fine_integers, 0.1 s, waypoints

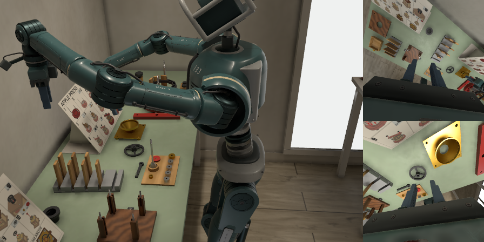R 523 -283 190, -31 6 -95, -23 -97 1, 34. L 559 221 496, 1 0 -100, 34 -94 0, 34. Base. Camera 36 1121 973, 12 -86 -51, -99 -11 -4
52262,-28335,19046,-30561,3640,4900,3400,55919,22067,49553,-30918,-5381,-116,3401,0,0,0

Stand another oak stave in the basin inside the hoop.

53415,-22735,19579,-29573,7107,4766,3400,55904,22086,49577,-30832,-5410,-321,3401,1,98,-1
